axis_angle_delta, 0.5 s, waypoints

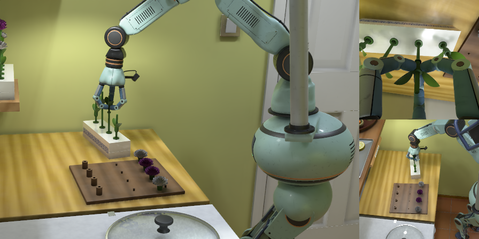R 554 175 144, 6 7 -100, -40 92 4, 9, tips 0 -14 131, 9 6 131, -11 7 131. Base. Camera -255 1771 661, 31 -90 -29, -94 -34 6

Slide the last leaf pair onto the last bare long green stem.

position: -0.1 0.0 -2.0; rotation: -0.54 0.41 0.73 0.6; gripper: 0.0; thumb: 0.0 1.0 -0.6; index: -1.2 -0.8 -0.9; middle: 1.5 -0.7 -1.1
base: 0.0 0.0 0.0
